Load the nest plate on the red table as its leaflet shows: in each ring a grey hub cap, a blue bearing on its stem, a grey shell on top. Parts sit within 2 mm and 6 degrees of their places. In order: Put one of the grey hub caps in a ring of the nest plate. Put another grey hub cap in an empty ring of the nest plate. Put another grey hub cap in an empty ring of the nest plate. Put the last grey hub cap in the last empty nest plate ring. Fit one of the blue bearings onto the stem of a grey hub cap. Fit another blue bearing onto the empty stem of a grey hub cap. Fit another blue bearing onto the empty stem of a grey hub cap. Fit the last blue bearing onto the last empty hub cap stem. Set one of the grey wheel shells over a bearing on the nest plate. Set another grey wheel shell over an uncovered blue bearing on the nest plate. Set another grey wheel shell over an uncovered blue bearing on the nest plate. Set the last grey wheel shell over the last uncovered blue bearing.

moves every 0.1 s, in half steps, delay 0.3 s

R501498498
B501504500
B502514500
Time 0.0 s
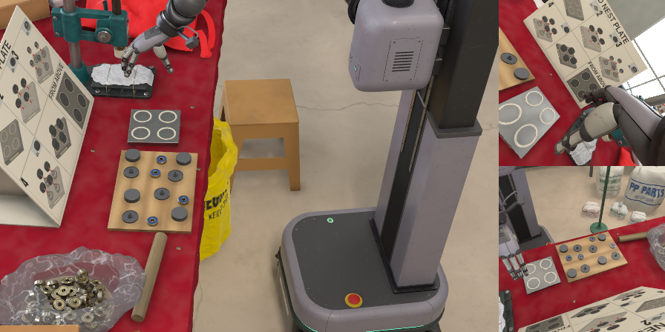C544 R453797628500600500401500485081t513490603i518589604m503590605r489590602e522718680

B505527500
B507540500
B509550499
B510557499
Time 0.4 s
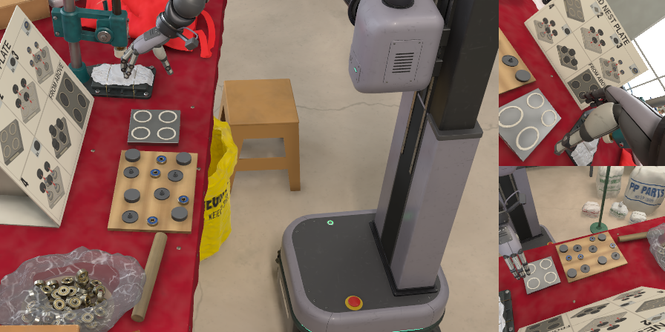C544 R453797620500600500401500485081t513490603i518589604m503590605r489590602e522718674

B511561499
B511561500
B511557500
B509550500
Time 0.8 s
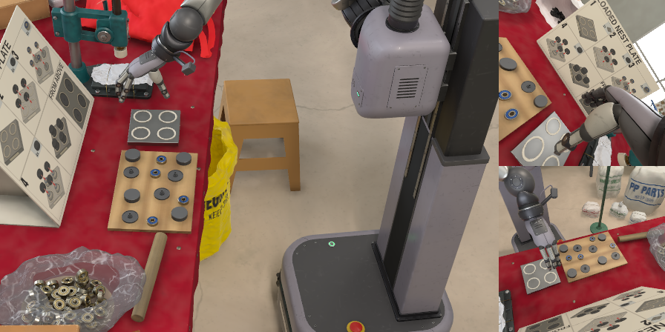C544 R452797598500600500401500485081t513490603i518589604m503590605r489590602e522718650

B507540499
B505528499
B503515500
hold
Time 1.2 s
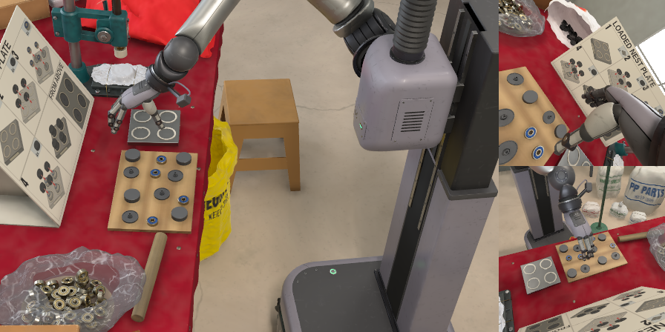C544 R451797573500600500401500486081t513490603i518589604m503590605r489590602e521718628

hold
hold
hold
hold
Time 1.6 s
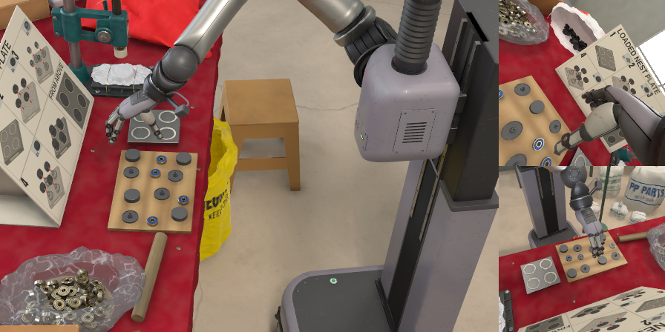C544 R451797572500600500401500486081t513490603i518589604m503590605r489590602e521718624

hold
hold
hold
Ri499500500m500494500r500499500
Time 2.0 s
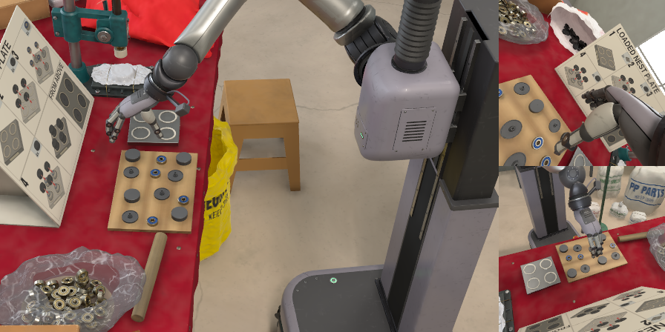C544 R451797572500600500401500486081t513490603i518589604m503590605r489590602e521718624

Ri497500500m500472495r500483501
Ri496500500m501453477r501456489
Ri496500500m502456463r502447464
Rm502475466r502464455
Rr501487465
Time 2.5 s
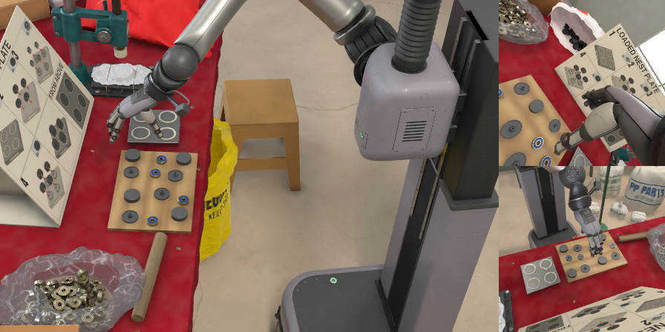C544 R451797572500600500401500486068t513490603i515589604m503551593r490558599e521718624

Rm500498493
Rm500500495r500500495
R502500497t500504501i500496501
R513508489500494500500t500509500i500490497
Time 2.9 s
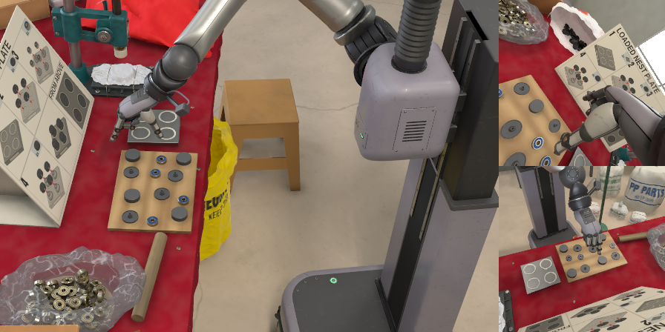C544 R451797572500600500401500486060t513489603i513588604m505536566r491534557e521718624

R524520480500488500500t500511496i500488492
R538544468500480500500t500513490i500490489
R547566462500474500500t500512487i500491488
R552588458500472500500t500511490i500497494
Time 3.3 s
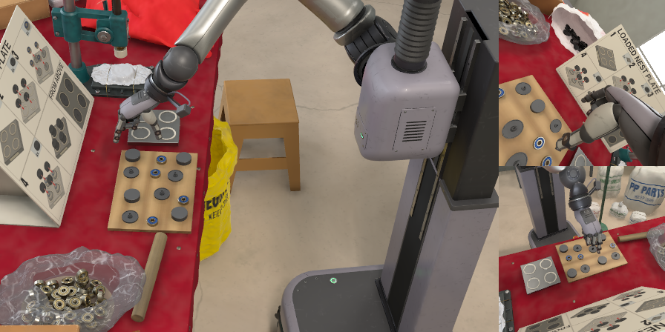C544 R453799570500600500402500481043t513500602i513574601m505537562r491534556e521718624

R551598460500472500500t500504495i500497497
R542592469500476500500t500503498i500497499
R532576476500482500500t500502499
R519552487t501510498i502489497m500500498r500500498
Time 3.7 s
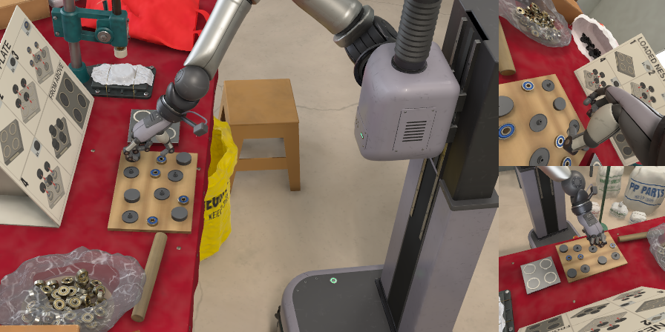C544 R460812564500600500405500468029t513511591i513569592m505537562r491534556e517722620

R510532493t500501500i500499500m500499500r501500500
R504516498m500500501r500500501
Ri499505501m500500501r500500501
hold
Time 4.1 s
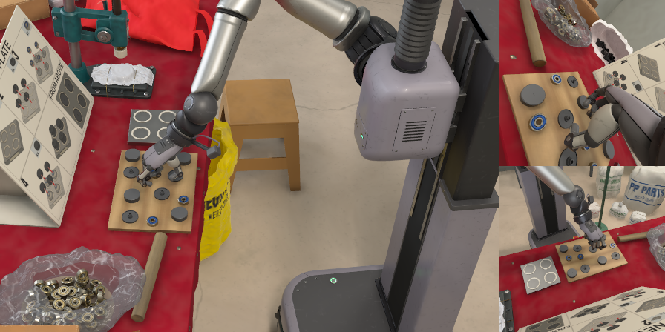C544 R464823561500600500408500460019t514517590i514561590m505537561r492534555e513728619

hold
hold
hold
R501496498
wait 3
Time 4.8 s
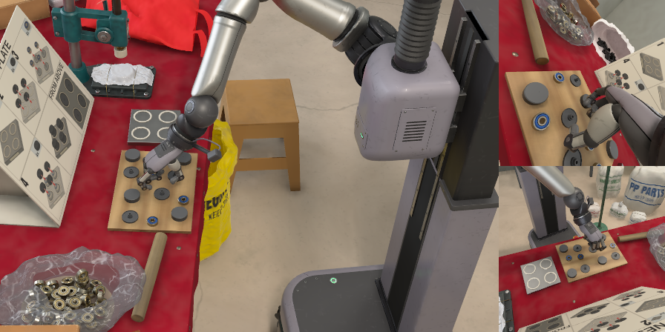C544 R464824561500600500408500460026t513513591i513566591m505537562r492534556e513729619

R503512500
R503526500
R503536500
R503534500
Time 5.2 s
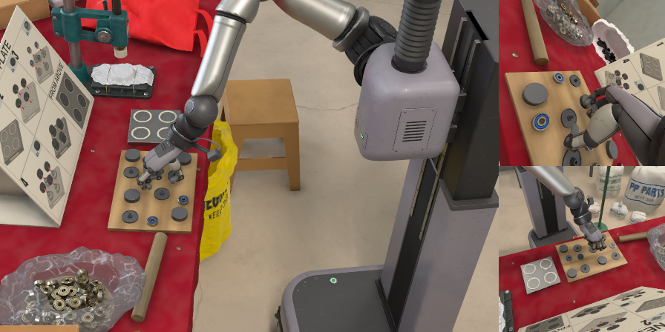C544 R465825561500600500408500460026t513513591i513566591m505537562r492534556e513729619

R503522500
hold
R500502500
Rt501504500i501496500
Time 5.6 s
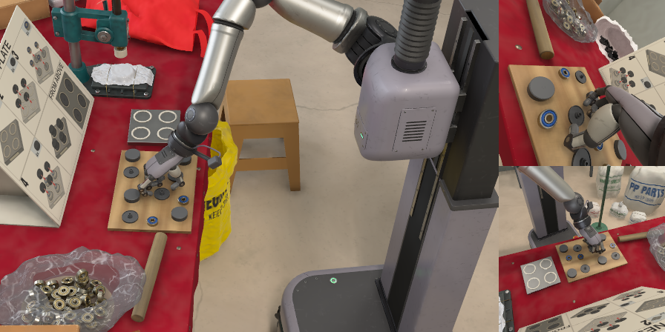C544 R465830561500600500408500460026t513513591i513566591m505537562r492534556e511734619

Rt501505500i501495500
hold
Rt500502500i500495500
Ri500495500
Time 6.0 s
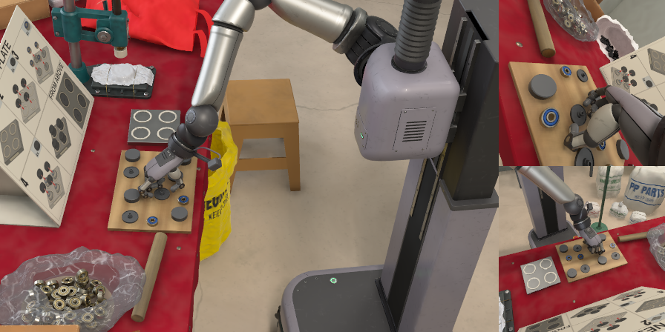C544 R465830561500600500408500460022t514516591i514563591m505537562r492534556e511734619

Rt499498499i500498499
Rt500501499i501497499m500500498r500500498
Rt500502499m500500497
Rt500505499i500497499r500500497
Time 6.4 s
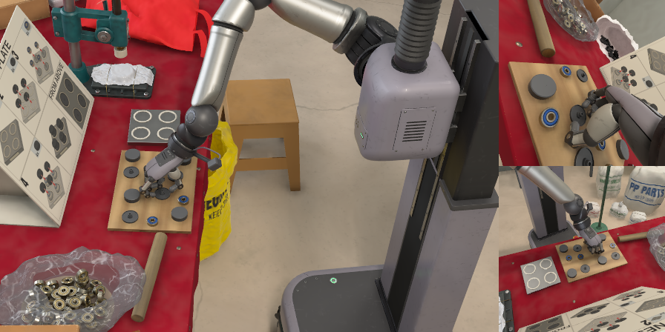C544 R465830561500600500408500460019t514516590i514559591m505537562r492534556e511734619

Ri500496499m500500497
Rt500505499i500494499r500500498
Ri501494499m500500497r500500498
Rr500500498
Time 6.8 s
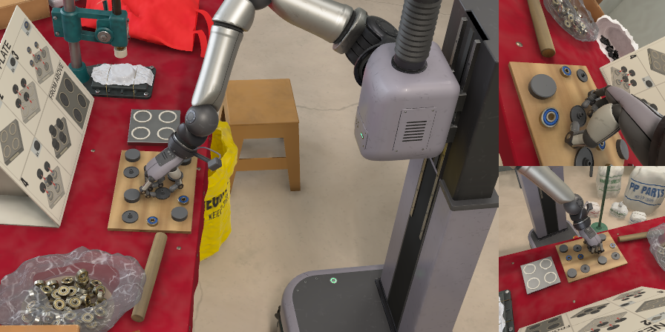C544 R465830561500600500408500460018t514517590i514560591m505537559r492534553e511734619

Rt501506498i501493498m500500497r500500498
Rr500500498
R501492498m500500498r500500498
R501478498m500501498r500501498
R500454507t500505498e516468512
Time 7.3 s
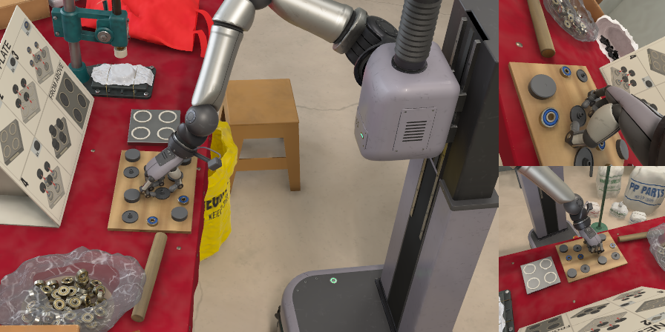C544 R465830561500600500408500460018t514517591i514560592m505537555r492534550e511734619

R495430521500502500500t500503499i501495498r500501499
R490428549500510500500t500502499i501496498m500500501r500501500
R481446582500522500500i501496499r500500501
R474472609500532500500m500499502
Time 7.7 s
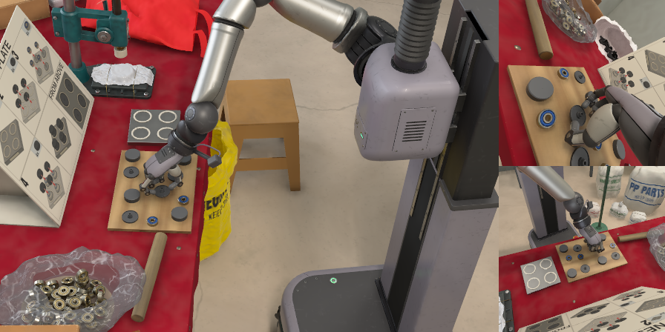C544 R464824563500600500408500461019t514518591i514560592m505538553r492535548e513729621

R468488624500540500500
R467496629500542500500e524502563
R469498630502542501500e522508562
R469498630502542501500
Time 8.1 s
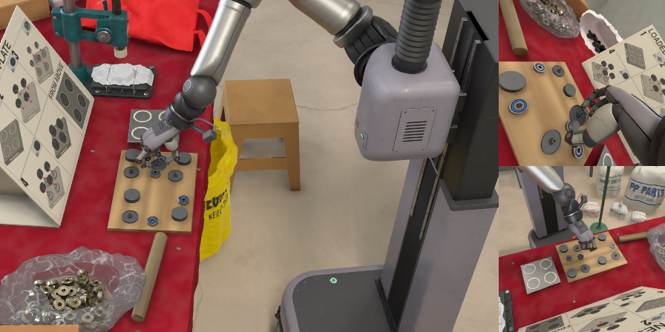C544 R460817579500600500403500476018t514518591i514560592m505537555r492535549e519724629

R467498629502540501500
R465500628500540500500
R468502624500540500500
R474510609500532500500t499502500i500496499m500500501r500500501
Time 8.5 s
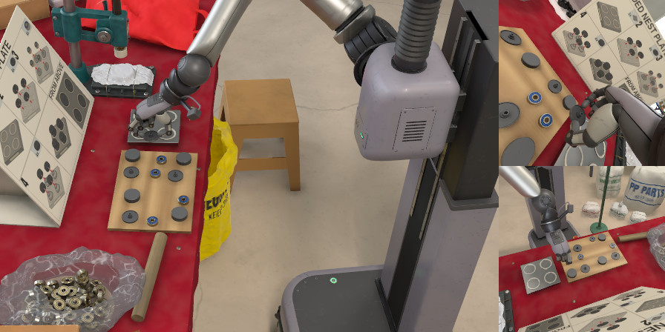C544 R454817602500600500400500501018t514518591i514560592m505537555r492535549e522725639

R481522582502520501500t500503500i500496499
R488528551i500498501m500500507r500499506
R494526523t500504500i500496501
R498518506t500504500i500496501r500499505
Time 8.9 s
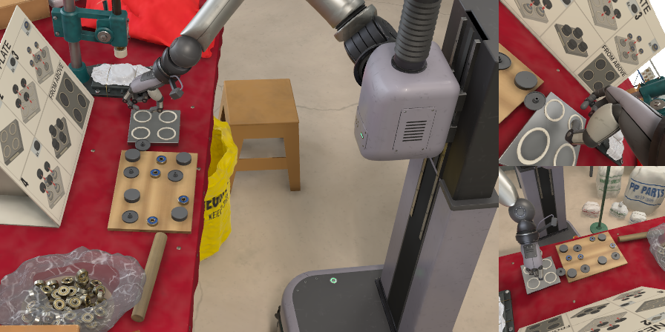C544 R449818621500600499402500520013t514520590i515555591m505537556r492535550e524727644

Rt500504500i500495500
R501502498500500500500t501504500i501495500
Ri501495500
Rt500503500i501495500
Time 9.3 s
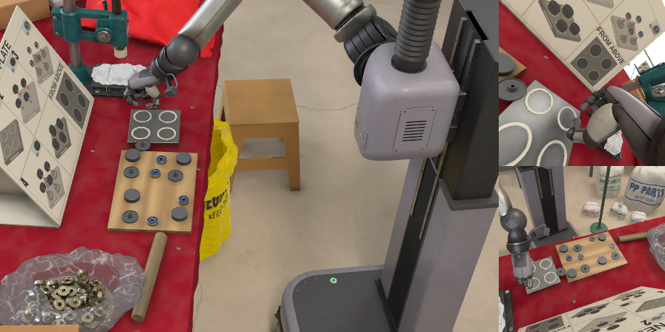C544 R448822625500600500402500521006t514525590i515551592m505537562r492534555e523730645

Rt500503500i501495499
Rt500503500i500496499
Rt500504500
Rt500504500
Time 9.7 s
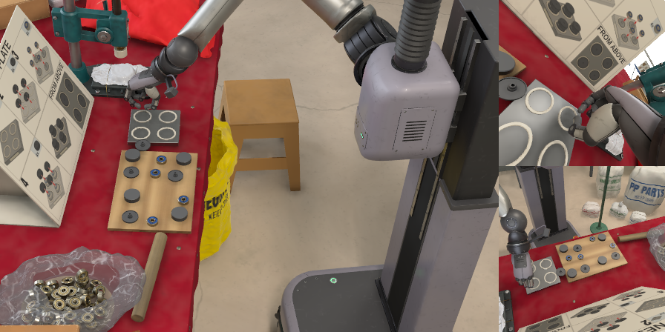C544 R448823625500600500402500521001t515528590i516545592m505537562r492534556e523730645

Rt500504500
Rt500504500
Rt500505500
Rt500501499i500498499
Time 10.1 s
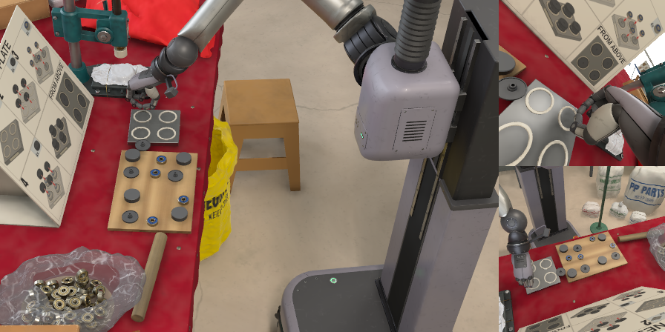C544 R448823625500600500402500521000t515532591i516543591m505537562r492534556e523730645

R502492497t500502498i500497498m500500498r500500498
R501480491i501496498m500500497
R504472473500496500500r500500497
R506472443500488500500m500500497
